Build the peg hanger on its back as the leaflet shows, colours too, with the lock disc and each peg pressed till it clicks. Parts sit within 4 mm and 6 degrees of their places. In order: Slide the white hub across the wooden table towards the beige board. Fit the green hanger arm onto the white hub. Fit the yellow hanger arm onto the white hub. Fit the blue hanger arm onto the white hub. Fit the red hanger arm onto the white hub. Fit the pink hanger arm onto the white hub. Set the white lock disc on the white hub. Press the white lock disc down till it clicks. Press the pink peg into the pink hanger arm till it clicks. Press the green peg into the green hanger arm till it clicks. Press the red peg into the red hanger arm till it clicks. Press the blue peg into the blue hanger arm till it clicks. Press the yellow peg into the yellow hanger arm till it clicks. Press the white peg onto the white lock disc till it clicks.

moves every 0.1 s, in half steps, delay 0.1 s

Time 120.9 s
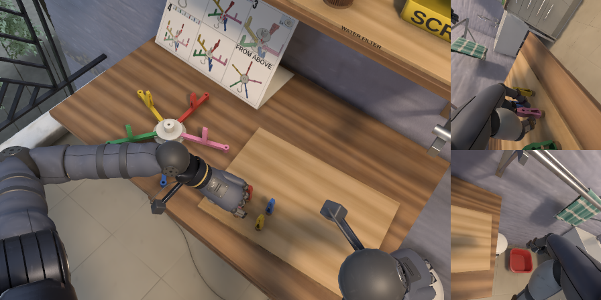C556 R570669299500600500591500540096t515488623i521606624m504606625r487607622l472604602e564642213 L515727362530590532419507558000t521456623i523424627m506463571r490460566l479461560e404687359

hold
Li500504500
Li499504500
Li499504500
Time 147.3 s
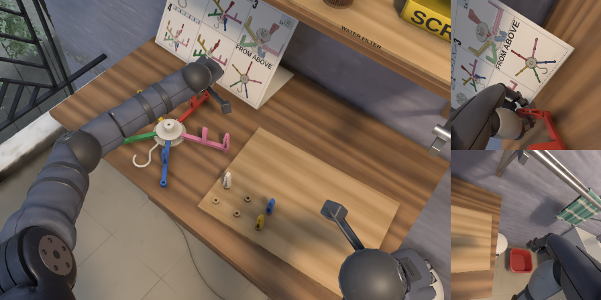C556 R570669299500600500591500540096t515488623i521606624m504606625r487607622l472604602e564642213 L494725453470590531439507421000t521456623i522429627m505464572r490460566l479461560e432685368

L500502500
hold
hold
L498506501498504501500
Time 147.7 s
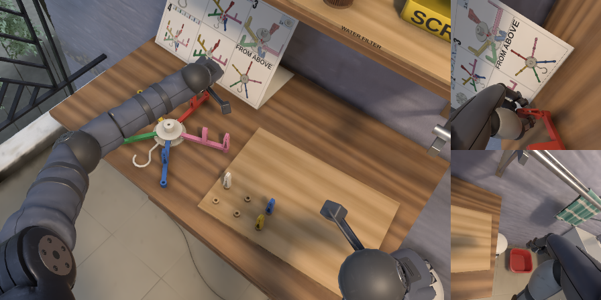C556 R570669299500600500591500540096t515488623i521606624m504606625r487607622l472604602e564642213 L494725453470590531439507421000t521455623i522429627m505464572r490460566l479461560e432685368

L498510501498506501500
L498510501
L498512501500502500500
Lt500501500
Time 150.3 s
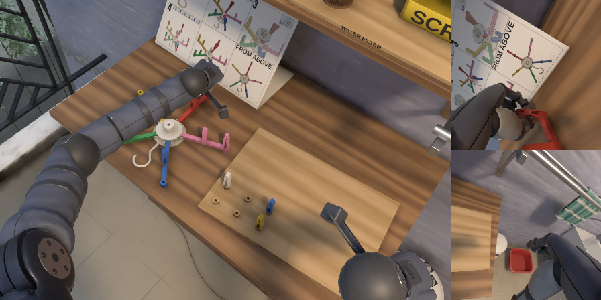C556 R570669298500600500591500540096t515488623i521606624m504606625r487607622l472604602e564642213 L494728453472590534436509423000t520457623i521430627m505464572r490460566l479461560e431687367

Lt501497499
Lt501496499
Lt501506502i500495500m500500501
Lt501513503
Lt501514503
Lt501507501i500495500m500500501
Lt501499499i500497500
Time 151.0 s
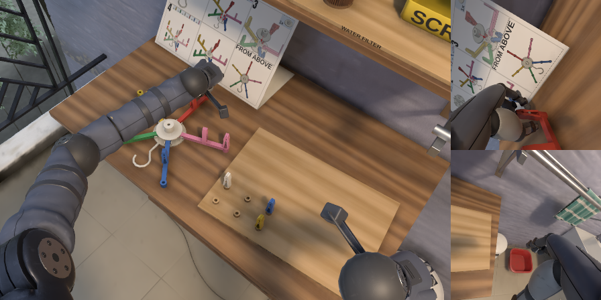C556 R570669298500600500591500540096t515488623i521606624m504606625r487607622l472604602e564642213 L494728453472590534436509424010t521469626i522426627m505464571r490460566l479461560e431687367

Lt501495499i500499500m500500501
hold
hold
Lt500499500
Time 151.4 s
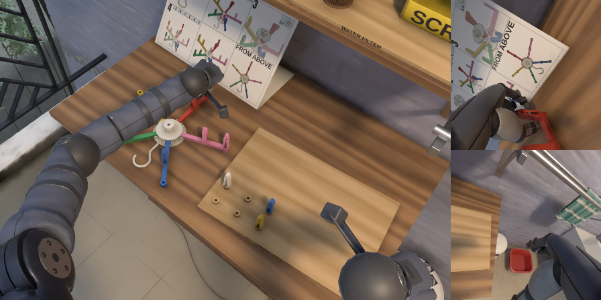C556 R570669299500600500591500540096t515488623i521606624m504606625r487607622l472604602e564642213 L494728453472590534436509424007t522465626i522424627m505463571r490460566l479461560e431687367

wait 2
L496518499m500500501
L498498501
L499476502
L501450498
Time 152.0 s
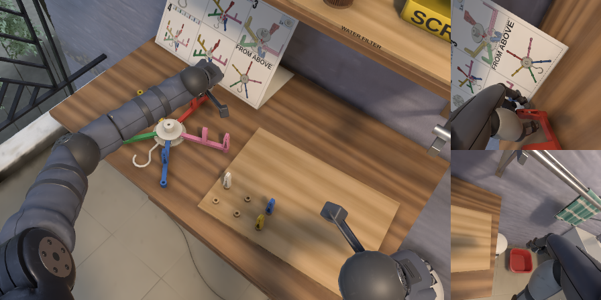C556 R570669300500600500591500540096t515488623i521606624m504606625r487607622l472604602e564642213 L494727453470590532436506423007t522465626i522424627m505463572r490460566l479461560e431686368

L511428476500504500500t499499500i500499500
L523426447500510500500t499498499i500497499
L534448420500524500500
L542474404500538500500i499497499
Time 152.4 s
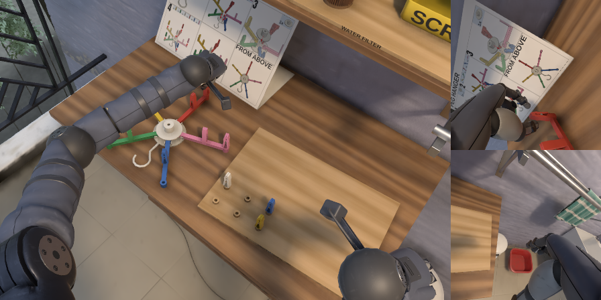C556 R570669299500600500591500541096t515488623i521606624m504606625r487607622l472604602e563642213 L497713446472590534432507427006t522464625i522422627m505463572r490460566l479461560e426682369

L542490399500546500500t499500500i499499499
L543492401500550500500t499500500
L542494404498552501500i500501500e463474501
L540496406498552499500
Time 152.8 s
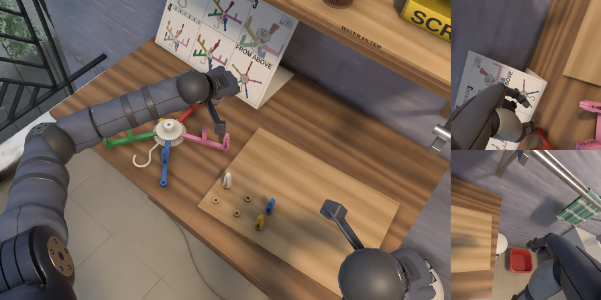C556 R570669300500600500591500541096t515488623i521606624m504606625r487607622l472604602e564642213 L505711428483590541414507450006t521463625i521421625m505463572r490460566l479461560e419679369

L539498409499554498500
L538500411499554498500
L538500411498554501500
L539500410498554501500
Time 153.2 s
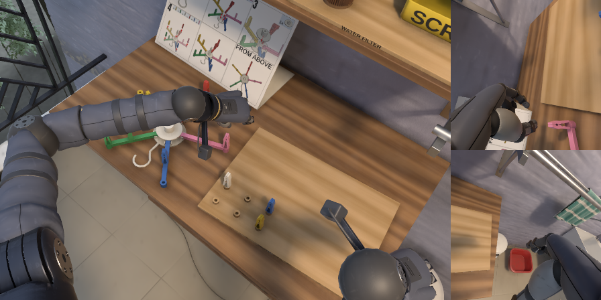C556 R570669299500600500591500540096t515488623i521606624m504606625r487607622l472604602e563642213 L514710409500590544401507486006t521463625i521421626m505463572r490460566l479461560e413674369

L541502410499552498500
L541506410499552498500
L541508408499552498500
L542508405499550498500
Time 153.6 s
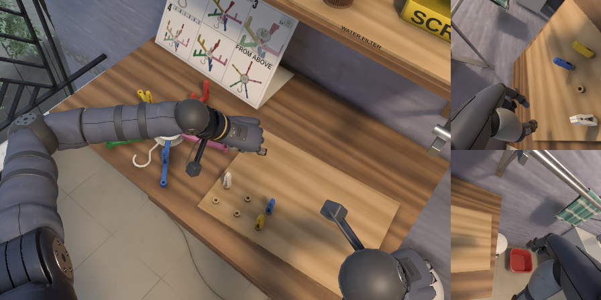C556 R570669299500600500591500540096t515488623i521606624m504606625r487607622l472604602e563642213 L523710389516590541403506524006t521463625i521421626m505463572r490460566l479461560e414674369

L542512405498544499500
L541518410498536501500
L529528437500522500500
L517534466500510500500
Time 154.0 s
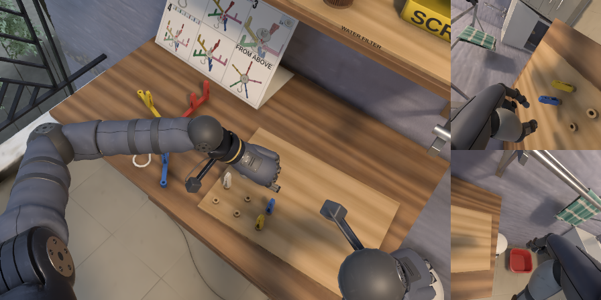C556 R570669299500600500591500540096t515488623i521606624m504606625r487607622l472604602e563642213 L533713369529590534416507554006t521463625i521421626m505463572r490460566l479461560e422681369

L504526486
hold
L500500500
hold
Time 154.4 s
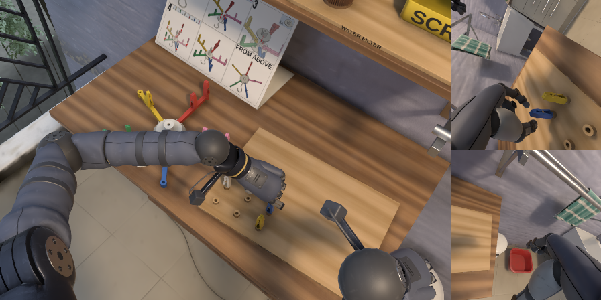C556 R570669300500600500591500540096t515488623i521606624m504606625r487607622l472604602e563642213 L535718364530590532419506558006t521463625i521421626m505463572r490460566l479461560e424685367

L500502500
L500516500
L500530500499500498500
L500536500
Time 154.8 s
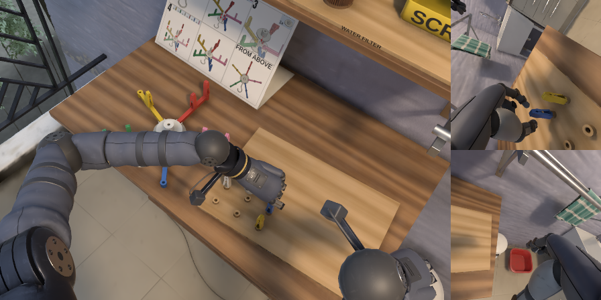C556 R570669299500600500591500540096t515488623i521606624m504606625r487607622l472604602e563642213 L535719364530590532419507558006t521463625i521421626m505463572r490460566l479461560e424686367

L500532500
L500522500
L500512500
hold
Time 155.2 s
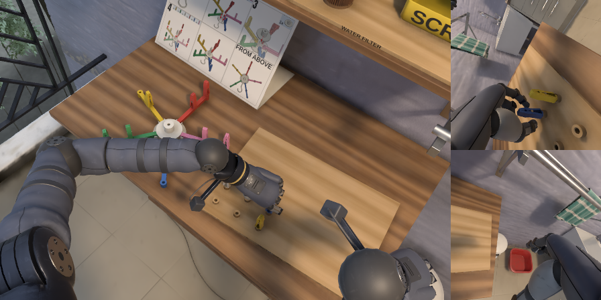C556 R570669299500600500591500540096t515488623i521606624m504606625r487607622l472604602e563642213 L535726365531590532419507558006t521463625i521421626m505463572r490460566l479461560e423688366

hold
hold
Lt500492498i501504500
Li502503501
Li502503501
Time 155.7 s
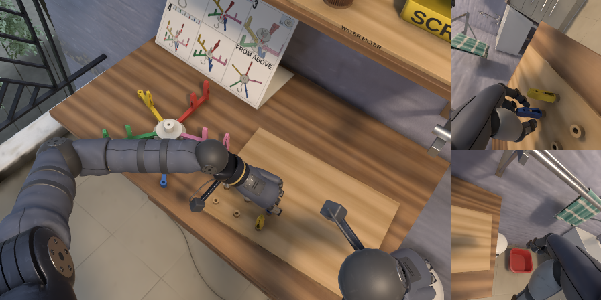C556 R570669299500600500591500540096t515488623i521606624m504606625r487607622l472604602e563642213 L535726365531590532419507558001t521459624i521423626m505463572r490460566l479461560e423688366

Li501503500
Li500503501
Li500503500
Li500503500
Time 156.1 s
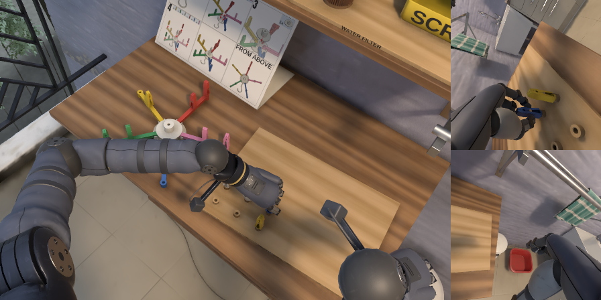C556 R570669299500600500591500540096t515488623i521606624m504606625r487607622l472604602e563642213 L535726365531590532419507558000t521456623i523426627m505463572r490460566l479461560e423688366

Li500505500
hold
Lt501499499
hold
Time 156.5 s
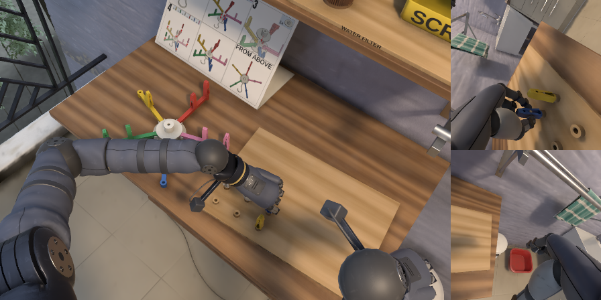C556 R570669299500600500591500540096t515488623i521606624m504606625r487607622l472604602e563642213 L535726364531590532419507558000t521457623i523428628m505463572r490460566l479461560e423688366

Lt501498498
L500498500t501496498
L498480501
L492458502
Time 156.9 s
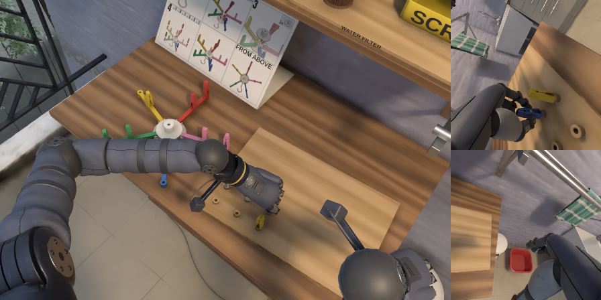C556 R570669299500600500591500540096t515488623i521606624m504606625r487607622l472604602e563642213 L535726364531590532419507558000t522456622i523428628m505463572r490460566l479461560e423688366

L466448511500508500500
L437450519500516500500
L433460521500520500500e437418513
L445472517498520501500e454428508
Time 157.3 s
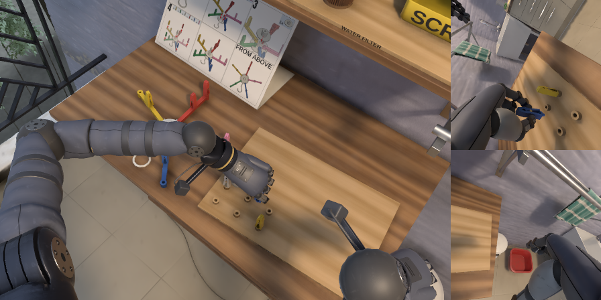C556 R570669299500600500591500541096t515488623i521606624m504606625r487607622l472604602e564642213 L525715368534589529424507565000t522456622i523428628m505463572r490460566l479461560e413673369

L454478514498520501500e464424507
L457478515500522500500e468448499
L448478516500528500500e466510483
L435480520498534501500e469550474
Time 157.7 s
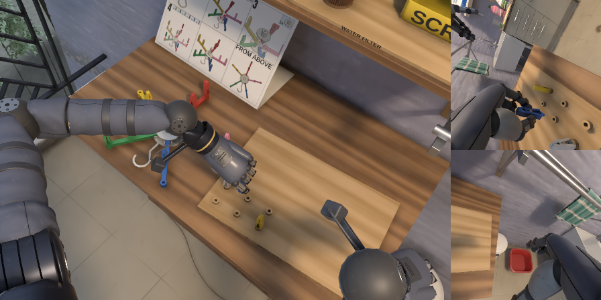C556 R571669299500600500591500540096t515488623i521606624m504606625r487607622l472604602e564642213 L516710370538590524435507575000t522456622i523428628m505463572r490460566l479461560e407663370

L424488525498540501500e473554473
L419498529500546500500e481534481
L416508528498548501500
L416512528498548501500
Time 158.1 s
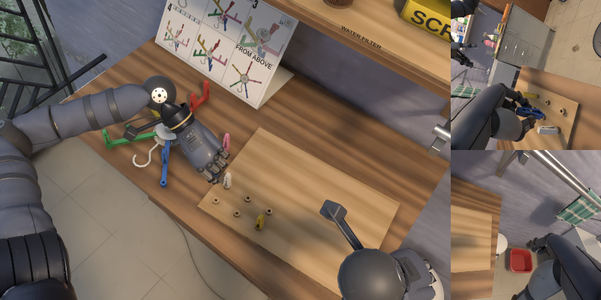C556 R570669299500600500591500540096t515488623i521606624m504606625r487607622l472604602e564642213 L500708375544589511461509592000t522456622i523428628m505463572r490460566l479461560e401673364

L413518529499548502500
L409520530499546502500
L411528530499540502500
L420542525501530502500e493500496
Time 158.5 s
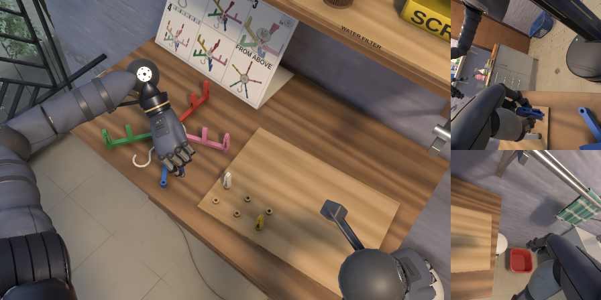C556 R570669299500600500591500540096t515488623i521606624m504606625r487607622l472604602e564642213 L480713382545589493497510599000t522456622i523428628m505463572r490460566l479461560e400675363

L443550518501520504500
L471552509
L490540503
hold
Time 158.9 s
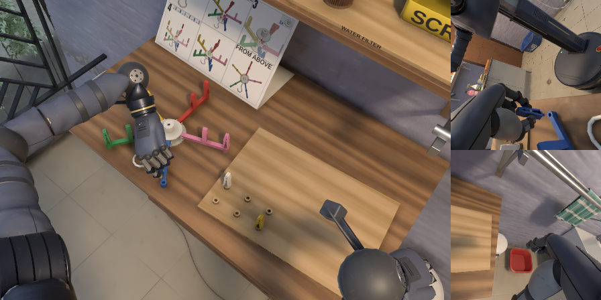C556 R570669299500600500591500540096t515488623i521606624m504606625r487607622l472604602e564642213 L472722384543589489505510599000t522456622i523428628m505463572r490460566l479461560e399676362

L500504500
L499500498500500500500
hold
L502502499498500501500
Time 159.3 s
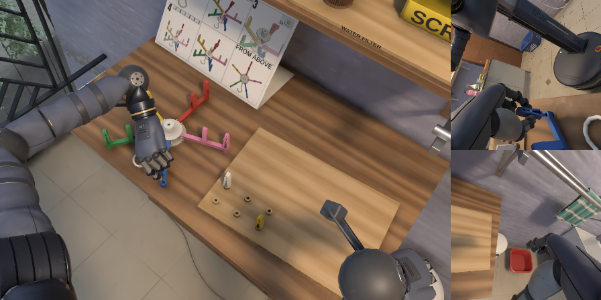C556 R570669299500600500591500540096t515488623i521606624m504606625r487607622l472604602e564642213 L471723384543589489505510599000t522456622i523428628m505463572r490460566l479461560e399677362

L502508501494500500500
L501510502492500500500
L500508500
L500506500
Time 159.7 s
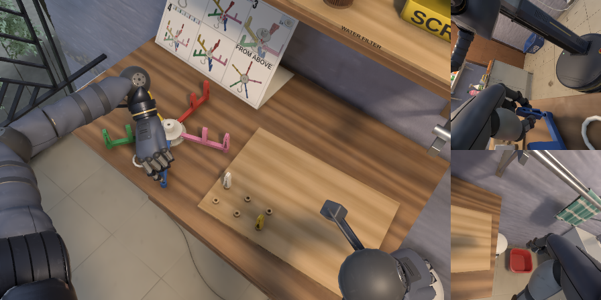C556 R570669299500600500591500540096t515488623i521606624m504606625r487607622l472604602e564642213 L472724384543589485505514599000t522456622i523428628m505463572r490460566l479461560e400676362

L500506500
L500504500
hold
hold
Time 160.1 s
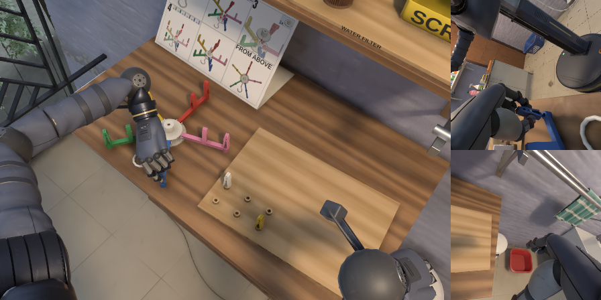C556 R570669299500600500591500540096t515488623i521606624m504606625r487607622l472604602e564642213 L472725384543589485505514599000t521455622i523428628m505463572r490460566l479461560e401677363

L500498500
L500492500501500502500
L502490499500504506500
L504492499500508513500
L502496499499506511500
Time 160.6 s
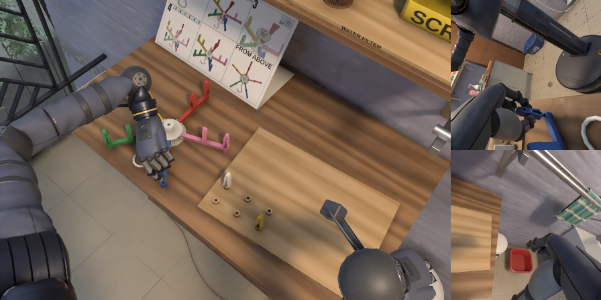C556 R570669299500600500591500540096t515488623i521606624m504606625r487607622l472604602e564642213 L472724384540590484507514599000t522455622i523428628m505463572r490460566l479461560e402674364

L500498500
hold
hold
L498498501498496494500
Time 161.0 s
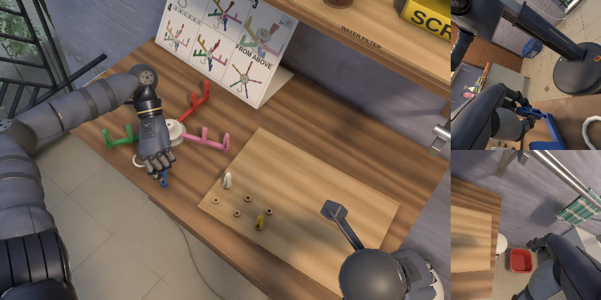C556 R570669299500600500591500540096t515488623i521606624m504606625r487607622l472604602e564642213 L472724384536592483508515599000t522455622i523428628m505463572r490460566l479461560e403673365

L498498501497492490500
L498502501
L498506501e498498499
L500508500e501496502
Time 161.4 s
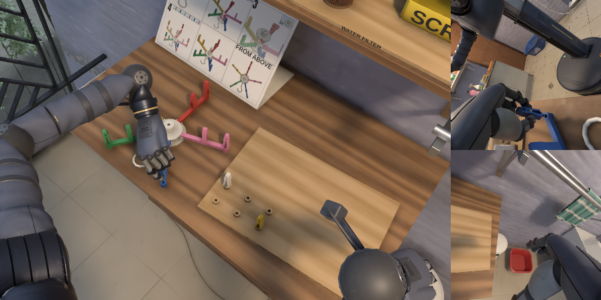C556 R570669299500600500591500540096t515488623i521606624m504606625r487607622l472604602e564642213 L472724384541590483505516599000t522455622i523428628m505463572r490460566l479461560e402675364

L500506500
L500506500
hold
L500504500
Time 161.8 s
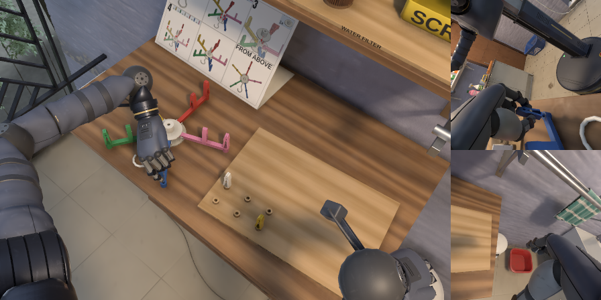C556 R570669299500600500591500540096t515488623i521606624m504606625r487607622l472604602e564642213 L472725384541590483505516599000t522455622i523428628m505463572r490460566l479461560e402675364

L500502500
hold
hold
L501500498506504498500
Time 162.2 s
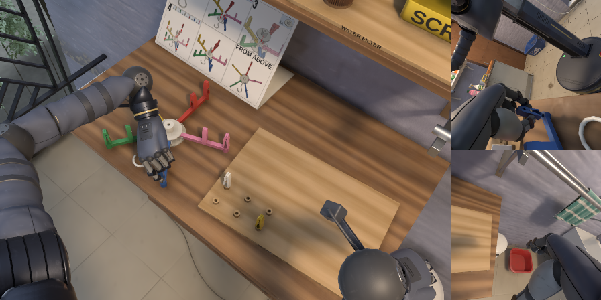C556 R570669299500600500591500540096t515488623i521606624m504606625r487607622l472604602e564642213 L472725384541590483505516599000t521455622i523428628m505463572r490460566l479461560e402675364

L503500497512510498500
L503504497511508501500
L502508499
L500510500
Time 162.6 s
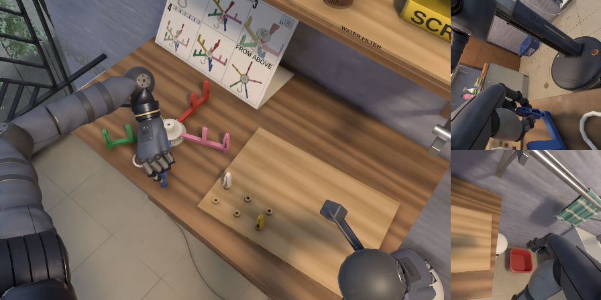C556 R570669299500600500591500540096t515488623i521606624m504606625r487607622l472604602e564642213 L472726384540591487510510599000t521455622i523428628m505463572r490460566l479461560e402675364

L501510502
L500510500t499501502
Lt499498501
Lt500498501
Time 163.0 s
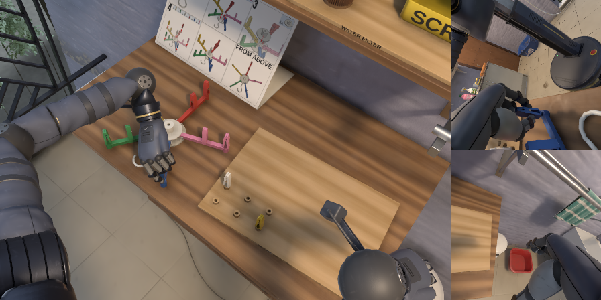C556 R570669299500600500591500540096t515488623i521606624m504606625r487607622l472604602e564642213 L472726384540591487510510599000t521456623i523428628m505463571r490460566l479461560e402675364

hold
Lt501497499
L501514502t501498499
L501518502
L501520502
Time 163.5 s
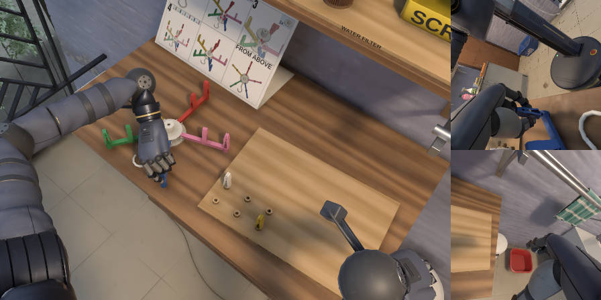C556 R570669299500600500591500540096t515488623i521606624m504606625r487607622l472604602e564642213 L472727384540591487510510599000t521456623i523428628m505463571r490460566l479461560e402675364

L498524501t499501499
L498528501t497503500
L499528502t498504500
Lt500501500
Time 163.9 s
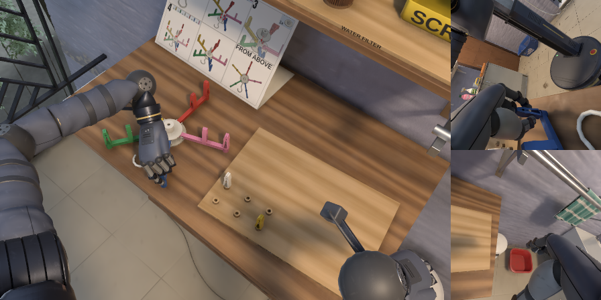C556 R570669299500600500591500540096t515488623i521606624m504606625r487607622l472604602e564642213 L472728384541590487510510599000t521457623i523428628m505463570r490460566l479461560e402675364

Lt501498500
L499524504m500500501
hold
Lt500507502i500495500
Lt500510502
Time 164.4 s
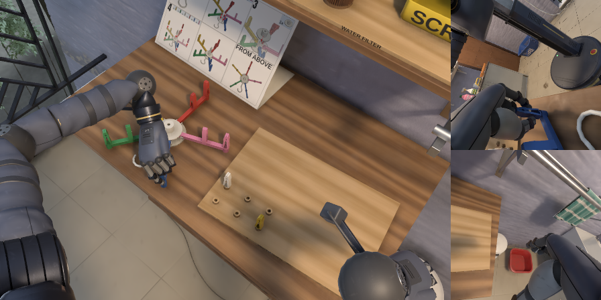C556 R570669299500600500591500540096t515488623i521606624m504606625r487607622l472604602e564642213 L472728384541590486510510599000t520457624i523429628m506463570r490460566l479461560e403676364

Lt500510502i500495500
Lt500502500m500500501
Lt500498499i500501500
Lt500497499
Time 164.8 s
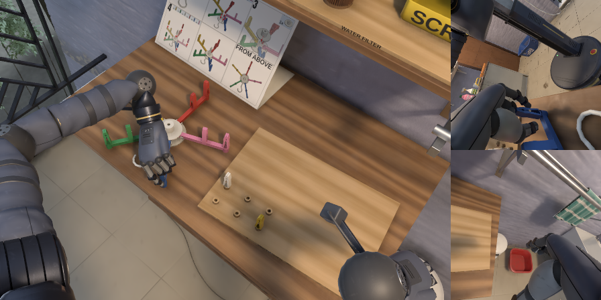C556 R570669299500600500591500540096t515488623i521606624m504606625r487607622l472604602e564642213 L472728384541590487510510599005t520464625i523425628m506463570r490460566l479461560e403676364

Lt500498500
Lt500498500
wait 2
L501512502
L500498500
L500478500e492488500
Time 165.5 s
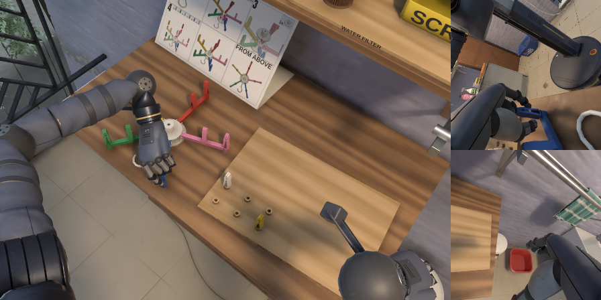C556 R570669299500600500591500540096t515488623i521606624m504606625r487607622l472604602e564642213 L472728384540591487510510599004t521463625i523425628m506463571r490460566l479461560e402676364

L504454499e492480502
L515432489i499497499e497480505
L533428479499494498500e499484504
L557448468500478500500i499497499
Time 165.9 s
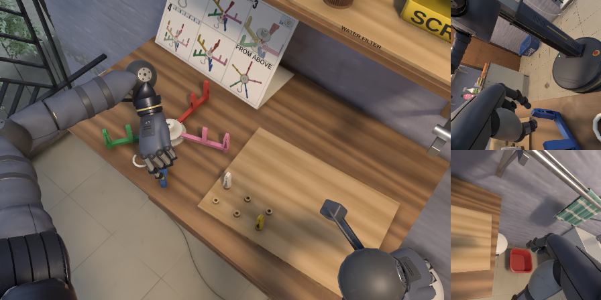C556 R570669299500600500591500540096t515488623i521606624m504606625r487607622l472604602e564642213 L475717382540591487509510599004t521463625i522424627m506463571r490460566l479461560e401673364

L577472458500464500500i499497499
L582488454501456498500
L578492455501452498500i499499499
L574494456501448498500i500501499e491512490
